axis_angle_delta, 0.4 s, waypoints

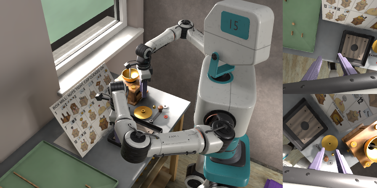R 430 -211 156, 0 0 -100, 43 -90 0, 40. L 450 139 197, 0 0 -100, 5 -100 0, 61. Base. Camera 139 1009 1215, 18 -74 -65, -97 -24 0

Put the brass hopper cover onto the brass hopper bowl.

right position: 0.1 0.0 -13.3; rotation: 0.98 0.10 -0.17 0.3
left position: 0.0 0.0 0.0
base: 0.0 0.0 0.0
